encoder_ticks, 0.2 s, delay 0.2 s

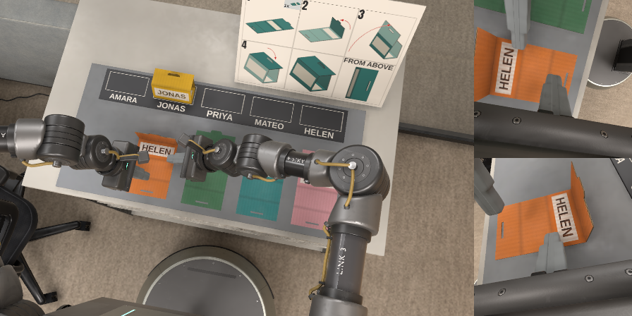R joints 87 10 -119 96 -11 -1 -97, 481 120 813, 1 77 -64, 100 -2 0, 0. L joints 98 42 -109 127 -56 -1 -98, 419 175 854, 0 -34 -94, -100 2 -1, 0. Torso joints 664. Base. Camera 269 -106 1879, 22 5 -97, 17 -99 -1
3033,2163,696,3144,1921,2034,942,0,3162,2529,813,3497,1409,2038,931,0,664,0,0,2048

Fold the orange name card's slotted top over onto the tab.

3036,2163,697,3114,1920,2066,939,0,3147,2542,793,3587,1419,1970,982,0,664,0,0,2048
